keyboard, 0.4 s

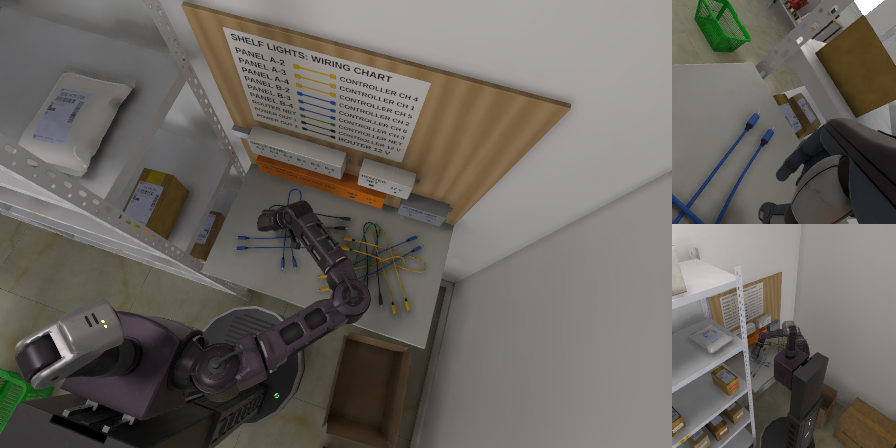R -188 1043 342, 0 99 14, -100 0 3, 12, tips 12 22 104, 13 57 105, 5 37 62, -8 34 55, -18 33 50. Base. Camera 1977, 1 94 33, 100 -1 0

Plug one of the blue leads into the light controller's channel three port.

> d2 r2 s6 B -55 -43 0.0
